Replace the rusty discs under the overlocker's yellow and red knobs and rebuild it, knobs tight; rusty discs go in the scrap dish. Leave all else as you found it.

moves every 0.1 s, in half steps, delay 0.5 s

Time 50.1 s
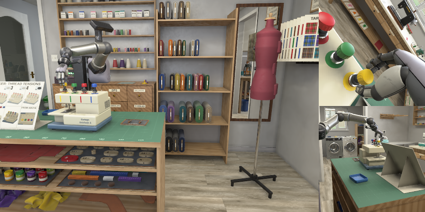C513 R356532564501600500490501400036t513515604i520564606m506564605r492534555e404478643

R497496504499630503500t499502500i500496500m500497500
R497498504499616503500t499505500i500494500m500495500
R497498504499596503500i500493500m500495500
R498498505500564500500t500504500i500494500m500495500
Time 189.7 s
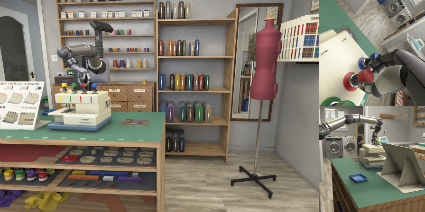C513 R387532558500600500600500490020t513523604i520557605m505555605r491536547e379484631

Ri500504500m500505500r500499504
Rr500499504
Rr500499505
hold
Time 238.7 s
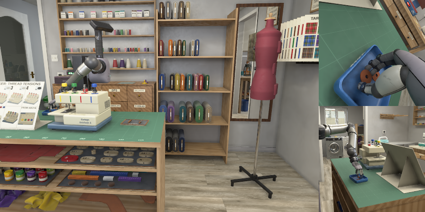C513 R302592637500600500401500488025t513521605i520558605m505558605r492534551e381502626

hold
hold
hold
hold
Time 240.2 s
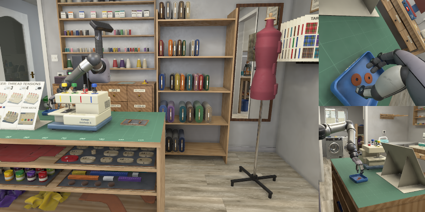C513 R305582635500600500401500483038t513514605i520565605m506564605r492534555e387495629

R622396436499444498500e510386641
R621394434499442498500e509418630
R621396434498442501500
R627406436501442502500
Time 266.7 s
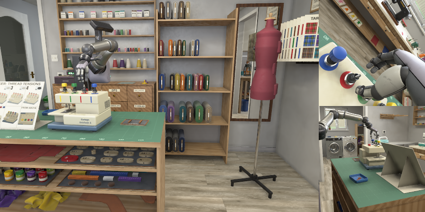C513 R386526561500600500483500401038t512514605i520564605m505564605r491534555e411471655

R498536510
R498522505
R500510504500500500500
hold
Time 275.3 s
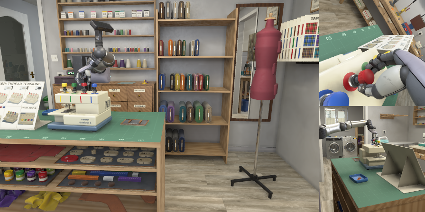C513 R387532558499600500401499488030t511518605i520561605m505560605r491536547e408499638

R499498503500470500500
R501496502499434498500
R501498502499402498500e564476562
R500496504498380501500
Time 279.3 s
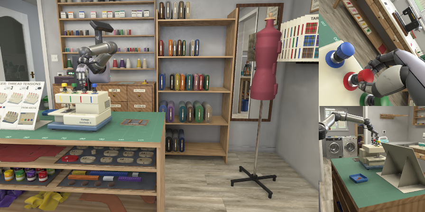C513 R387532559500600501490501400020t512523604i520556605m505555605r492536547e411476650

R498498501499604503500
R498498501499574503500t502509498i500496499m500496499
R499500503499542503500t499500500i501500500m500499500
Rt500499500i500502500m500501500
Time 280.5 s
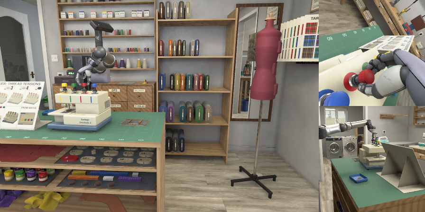C513 R387532558500600500401500487028t511519605i520560605m504560605r492536547e408501637

R499498503500482500500r500500502
R499498503500454500500e543504531
R502498504500418500500
R500496504500390500500e565476565
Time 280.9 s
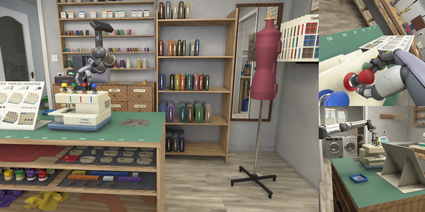C513 R387532558500600500401500487036t512515605i520563605m505564605r492534553e408501637

R498496505498374501500
R496496505498370501500e516416548
R495498503498368501500
R495498503497368504500e443380507
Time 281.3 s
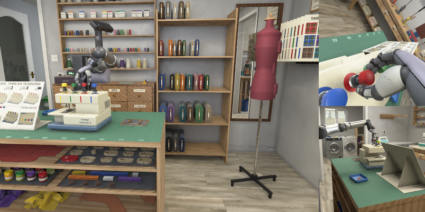C513 R387532558500600500404500472036t512515605i520563605m505564605r492534555e411501640

R495498503496368502500
R497498504496368502500e389404470
R499498503498366501500
R500498500498366501500
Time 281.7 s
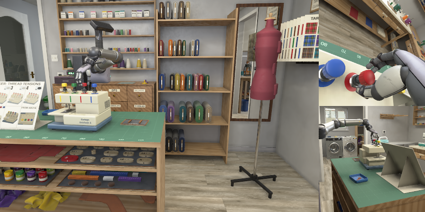C513 R388532558501600501447502416036t512515605i520563605m505564605r492534555e420493650

R500498500497366499500e381504436
R498498501497366499500
R499498503497366499500
R500498504500376500500t500506500i500495500m500495500
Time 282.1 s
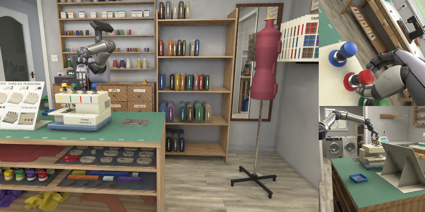C513 R387532559500600501520501402036t512515605i520563605m505564605r492534555e407474650

R497500504500396500500
R498500505500426500500m500494500
Rt500505500i500496500m500495500
R501498506500484500500t501504499i500498500m500498499
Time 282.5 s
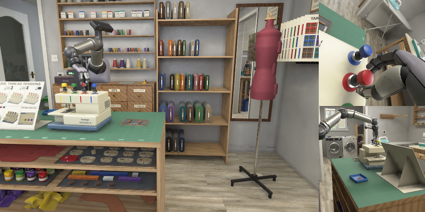C513 R387532558500600500583500445036t512515605i520563605m505564605r492534555e387471640

Rt502517495i499492498m500493497r500500498
Rt504530487i498485495m499486493
Rt505535482i498481493m499483492r500500497
R502496504499504498500t503528488i498486495m499486494
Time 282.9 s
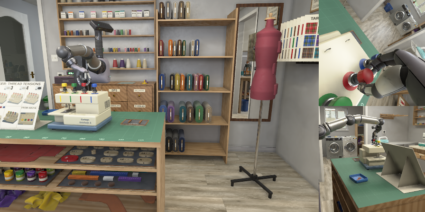C513 R387532558500600500600500499025t512521605i520559605m505558606r492534555e373486629

R502496504499522498500t502524490i498486496m500487495r500500498
R505496504500548500500t502522491i498487496m501488495r500500498e545432531
R504496503498580501500t502520493i498488497m501490496r500500498
R502496504499606503500t502519493i498490497r500500498
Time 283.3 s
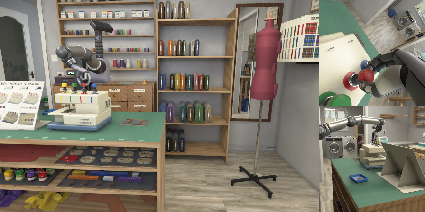C513 R387532558500600501600500503019t513525604i520557605m505556604r492534554e371489628

R502496504499622503500m500491497r500500498e592424569
R502496504500628500500r500501498
R502496504500630500500e610478564
R502496504500630500500t503519494r500501499
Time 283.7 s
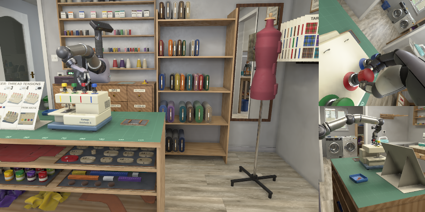C513 R387532558501600501599499486019t512524604i521556605m505556604r492534551e373484630

R501496502498630501500
R501496502498628501500e622572540
R501498502498628501500t504518494i498492498m500492497r500501499
R503498501498628501500
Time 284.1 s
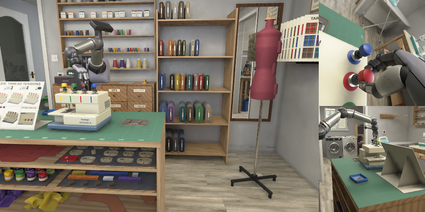C513 R387532558500600501568500427020t511524604i521556605m505556605r492535548e388470641

R503498501498628501500
R503498501498630501500t504519494i498491498m499491497e525616474
R500498500498630501500
R500498500501628502500
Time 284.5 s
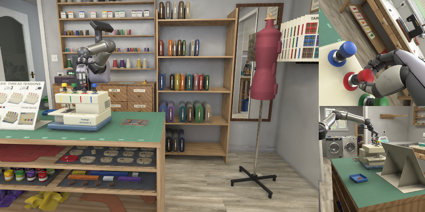C513 R387532559500600501499501400020t511523604i521556605m505556605r492535548e408474650

R500498500501612502500
R498498501501590502500t504514496i498493498m500493498
R499498503499558503500t502505499i499498499m500498499
Rt500499500i500501500m500501500
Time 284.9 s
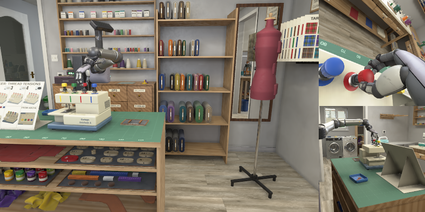C513 R387532559501600500432501427020t511524604i521556605m505556605r492536547e420493650

R499498503t500498500i501502500m500502500
Rt501497500i500503500m500503500
Rt501496500i500504500m500504500
Rt501494500i500505500m501506500r500499504
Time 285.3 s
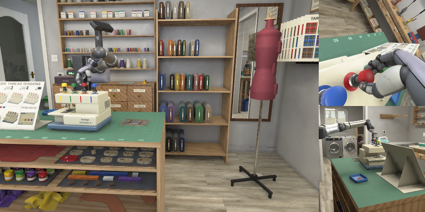C513 R387532558500600500402500479020t511523604i520556605m504556605r492536547e412501640

Rt501495500i500504500m501504500
Rt501497500r500499504
Rr500499504
R499498503499498498500r500499504
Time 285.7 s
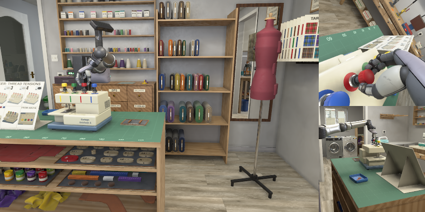C513 R387532558499600500401499487026t511520604i520559605m504559605r492536547e408501637

R499498503499488498500r500499503
R499498503500470500500e530508518
R500498504500436500500r500500501
R500498504500402500500
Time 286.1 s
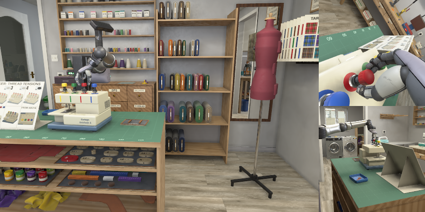C513 R387532558499600500401499487036t512515604i520564605m505564605r492535551e408501637

R500498504500380500500e557458567
R498496505498370501500
R496496505496368502500e497402538
R495496503496368502500
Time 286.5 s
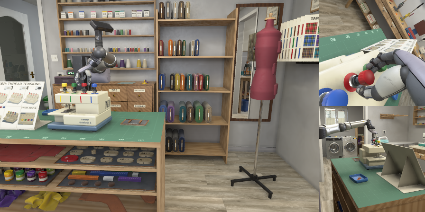C513 R387532558500600500403500477036t512515604i520564605m505564605r492534555e410501639

R495498503497368504500
R496498502497368504500e393390477
R496498502498368501500
R498498501498366501500
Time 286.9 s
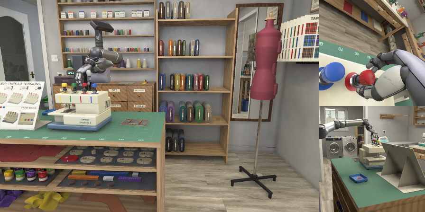C513 R388532558502600501439502421036t512515604i520564605m505564605r492534555e419495649

R501498502497366499500e376488440
R501498502497366499500
R499498503497366499500
R499498503497370499500t501504500i500496500m500496500e408582424
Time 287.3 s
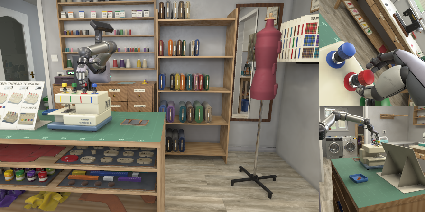C513 R387532559500600501511501401036t512515604i520564605m505564605r492534555e409475650

R497500504500386500500t501505500i500495500m500495500
R499500503500410500500i500495500m500495500
R500500504500444500500t500504500i500495500m500495500
R501498506500472500500i500495500m500495500
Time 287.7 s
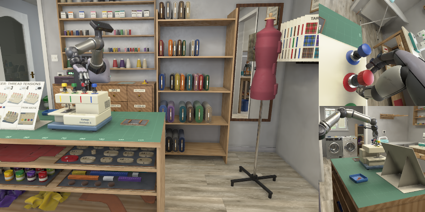C513 R387532558500600501577500437036t512515604i520564605m505564605r492534555e389470642

Rt500503500i499499500
Ri499497499
Rt502517495i499490497m500492496r500500499
Rt504530488i498483495m499486493r500500497
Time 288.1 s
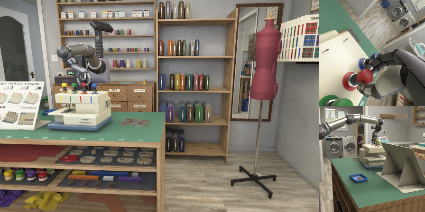C513 R387532558500600500600500495026t513520604i520559605m505559605r492534555e374484630

R500498504500512500500t504532485i498482494m499484492
R500496504500534500500t504531486i497482494r500500498
R500496504500564500500t503528488i497483494m500486494r500500498e555420541
R501496506498594501500t503524491i498485496m501489496r500500498
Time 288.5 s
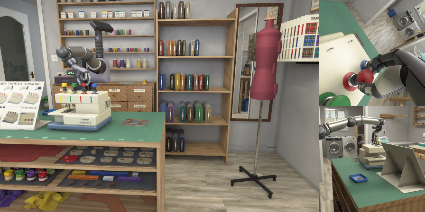C513 R387532558500600500600500503022t512522604i520557605m505555606r492534555e371490628

R502496504498614501500t503519494i499488497m501491497r500500498
R501496506498626501500t503514496i499491498m500494498r500500498
R500498504500628500500t503510497i498494498m500495498r500500498e605462567
R500498504501630502500t503508498i498495498m500497499r500501498
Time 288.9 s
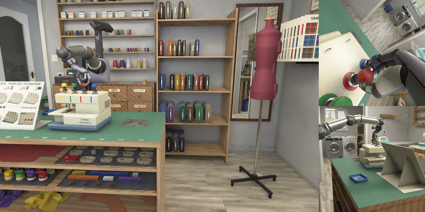C513 R387532558500600501600500492018t512524604i520556605m504554604r492534552e373486629

R502498504501628502500t503505499i499496499m500498499
R502498504500628500500t503505499i499496499r500501499e623556546
R502498504498628501500t503508499i499494499m500496499
R502498504498630501500t503511497i498493498m500495498
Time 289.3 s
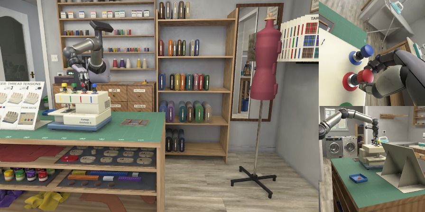C513 R387532558500600500574500433019t511523604i521555606m505554605r492534550e386471639

R504498503498630501500t503513497i498492498m500494498r500501499
R503500501498630501500t503511497m500495498e541622483
R503498501500630500500t503510497i499493498
R503498501501630502500e469584440
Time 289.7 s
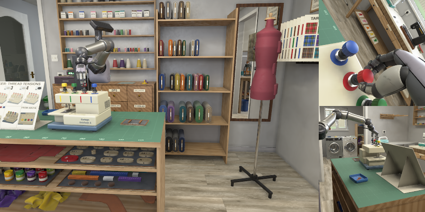C513 R387532558500600501509501400020t512522604i521556606m505555605r492535548e405472649

R503498501501622502500
R501498502500604504500t504511497
R501498502499574503500t503506499i500497499m500497499
R499500503499542503500t501500500i500501500m500499500
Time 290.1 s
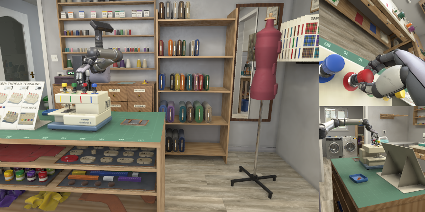C513 R387532559501600500439501421020t511523604i520556606m505554605r492536547e420490651

Rt500498500i500502500m500501500
Rt501497500i500503500m500503500
Rt501496500i500504500m500504500
Rt501494500i500506500m500508500r500499502
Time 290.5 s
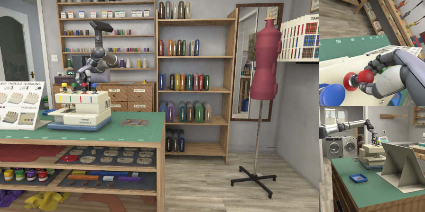C513 R387532558500600500403500475020t511523604i520555605m505555605r492536547e413501641

R499498503t501496500m500506500r500498505
Rr500498505
Rr500499505
Rt501499500r500500504
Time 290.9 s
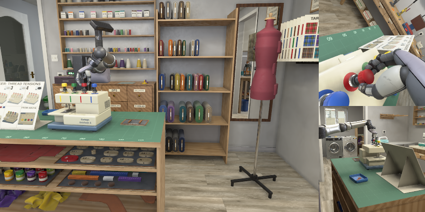C513 R387532558500600499401500487025t511520604i520558605m505557605r492536547e408501638

R499498503500494500500r500500503
R499498503500480500500
R499498503500454500500
R502498504500418500500e563490555
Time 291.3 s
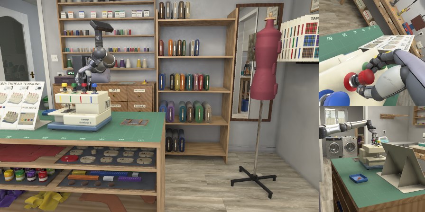C513 R387532558500600500401500487035t512516604i520563605m505564605r492534552e408501637

R500498504500390500500e563474564
R498496505500374500500
R496496505498368501500e515416546
R496496505496368502500
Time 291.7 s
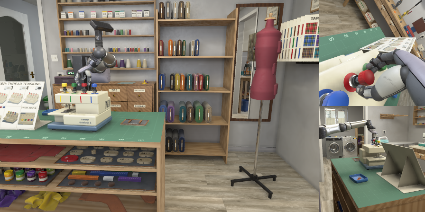C513 R387532558500600500402500481036t513515604i520564605m505564605r492534555e409501638

R495498503496368502500
R496498502497368504500e406380488
R496498502497368504500
R498498501498366501500e376436456
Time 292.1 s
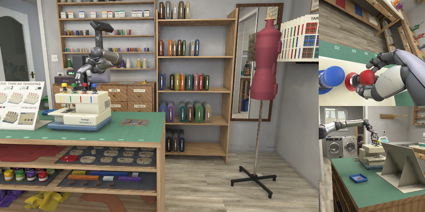C513 R388532558501600501431502427036t513515604i520564605m505564605r492534555e419497648

R498498501497366499500
R501498502497366499500
R501498502497366499500e390536431
R499498503497366499500
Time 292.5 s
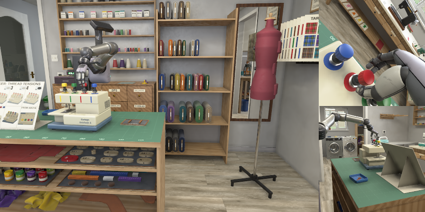C513 R387532559501600501501501400036t513515604i520564605m505564605r492534555e412477651

R497500504500378500500t500505500i500495500m500495500e416596426
R497500504500396500500
R498500505500426500500i500495500m500495500
R501498506500458500500t500503500i500495500m500495500
